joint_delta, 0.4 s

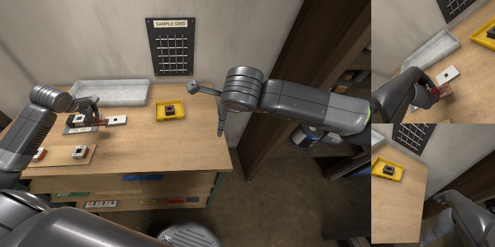R joints 89 18 -82 112 -126 98 -92, 436 10 221, 0 0 -100, 100 0 0, 96, tips 15 -12 123, 21 106 124, 4 106 125, -13 107 122, -28 104 102. L joints -9 56 26 111 44 -80 27, 385 530 116, 0 0 -100, -91 -42 0, 3, tips 15 -32 124, 16 -56 126, 6 -44 65, -9 -41 57, -22 -41 52. Torso joints 351. Base. Camera 70 26 591, 63 20 -75, 30 -95 0

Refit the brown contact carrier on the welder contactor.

R500501500501500500500500 L555551503304574570358497t501487496i502512496m500499498r499498498l500500499 B500500500
